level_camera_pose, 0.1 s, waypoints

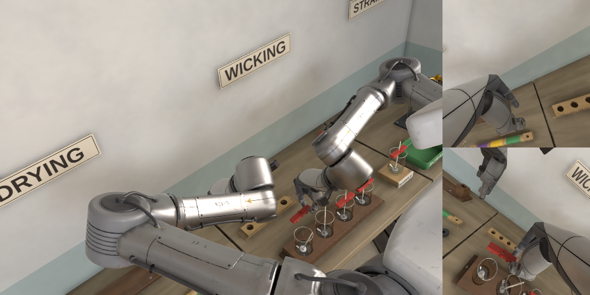R 121 857 737, -2 100 3, -62 -3 79, 4, tips 16 36 134, 17 63 135, 7 49 68, -11 46 60. L -88 833 723, 0 100 0, 80 0 -61, 14, tips 15 -29 134, 16 -71 136, 7 -47 80, -11 -44 71. Base. Camera 1040, -9 64 76, 99 14 0
R530714434498600503438497579004t500500500i500500500m500500500r500500500 L478708431500600500580500439014t500500500i500500500m500500500r500500500 B500500500

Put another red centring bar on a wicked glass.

R529714436498600503438497579000t501511497i502489496 Lt499500500i500501500m500500498
